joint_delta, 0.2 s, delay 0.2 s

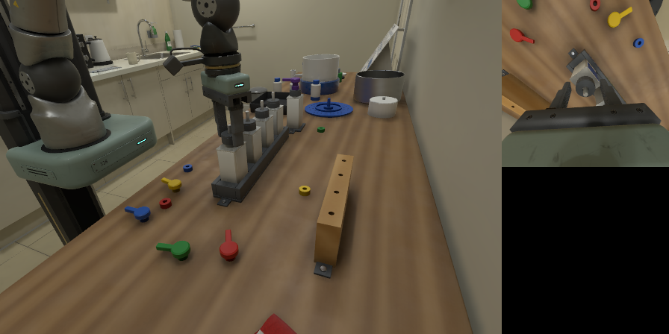R joints 5 22 8 113 -4 45 -48, 496 13 132, 0 0 -100, -81 59 0, 56. Torso joints 492. Base. Camera 730 -422 330, -35 80 -49, 93 37 -7

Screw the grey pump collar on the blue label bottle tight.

R599508619501436505011500 B500500500
